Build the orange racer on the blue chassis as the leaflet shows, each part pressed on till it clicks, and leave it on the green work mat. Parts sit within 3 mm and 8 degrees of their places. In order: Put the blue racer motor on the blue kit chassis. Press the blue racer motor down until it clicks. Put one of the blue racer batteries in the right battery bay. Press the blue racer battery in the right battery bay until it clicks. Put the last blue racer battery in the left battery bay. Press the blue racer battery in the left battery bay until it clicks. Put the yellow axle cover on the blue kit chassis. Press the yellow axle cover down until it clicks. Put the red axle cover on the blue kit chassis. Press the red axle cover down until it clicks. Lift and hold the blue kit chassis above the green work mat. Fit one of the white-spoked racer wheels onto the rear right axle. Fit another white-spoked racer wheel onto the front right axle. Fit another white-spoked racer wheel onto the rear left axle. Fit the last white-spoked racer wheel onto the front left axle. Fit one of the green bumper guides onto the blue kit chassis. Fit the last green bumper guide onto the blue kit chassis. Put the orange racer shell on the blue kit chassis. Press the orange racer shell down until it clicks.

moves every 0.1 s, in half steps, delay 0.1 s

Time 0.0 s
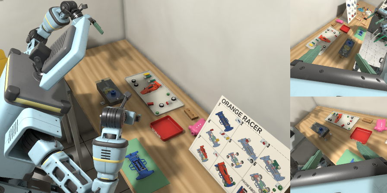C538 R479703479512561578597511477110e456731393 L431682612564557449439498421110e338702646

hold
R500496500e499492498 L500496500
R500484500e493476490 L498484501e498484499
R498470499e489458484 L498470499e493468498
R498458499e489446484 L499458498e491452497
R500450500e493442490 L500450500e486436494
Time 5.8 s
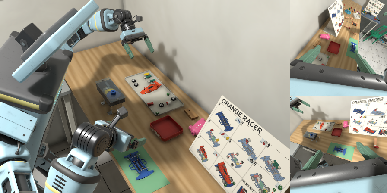C538 R486670417537561570584511447110e427690340 L498679553545558432422488438110e409677619

L519556423504508501500e554534480
L514548419504508499500e555530475
L509542416506510498500e553520476
L505536419507512496500e553512474
L502530422507512496500e551508475
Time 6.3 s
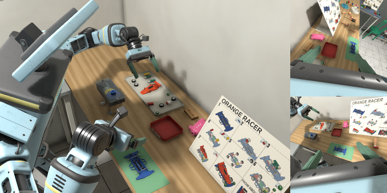C538 R486669417537561570584511447110e427690340 L503694529539561431417491445110e427686612

L497524428507510496500e545504476
L496520437507510494500e539502478
L495516447505510494500e532500480
L494514458505508496500e527500484
L495508468503504497500e519498488
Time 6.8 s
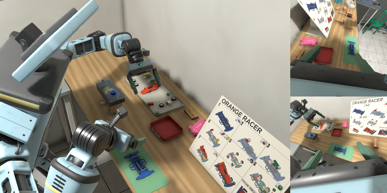C538 R486669417537561570584511447110e427690340 L503699513535564431412497452110e436687607

L496506480501502498500e510498493
L498502492501502498500
hold
L500500500
hold
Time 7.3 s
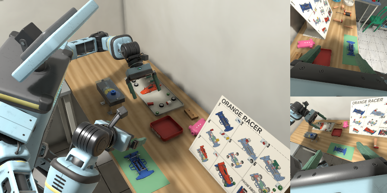C538 R486669417537561570584511447110e427690340 L502701508535564432411500455110e439686605

hold
L512520513503486510460
L527542528508472519460
L537556539511458524460
L541564548512448526460
L540564557513442523460
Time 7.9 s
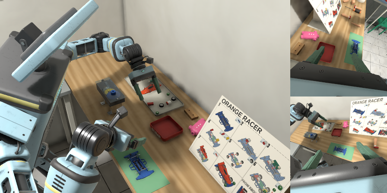C538 R486669417537561570584511447110e427690340 L507708513539572442422493438080e440687604

L537562562513440521461
L536558565511438517500
L532558568512436513500
L530554573512436507500
L528552575511436503500e505510494
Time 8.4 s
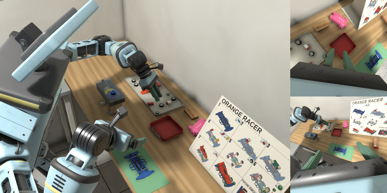C538 R486669417537561570584511447110e427690340 L518727532549585480476491403026e442691602

L530550579510436497500
L528548579510438493500
L525546576509442489500
L524542566509450487500
L520540548505466488500
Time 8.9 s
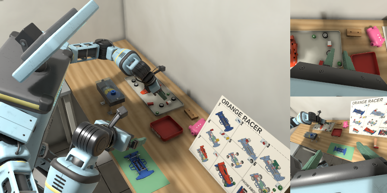C538 R486669417537561570584511447110e427690340 L524739552554583515528499404026e442695600

L513536530504480493500
L506520513503490495500
L501506504
L500500500
hold
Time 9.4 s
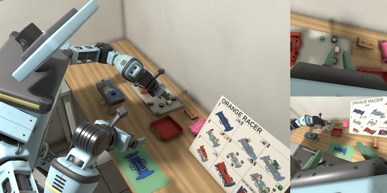C538 R486669417537561570584511447110e427690340 L527746559555579528545500411026e442699598

L502504499
L508520506500492500500
L514536513500484500500
L517540516501486502500
L516532512
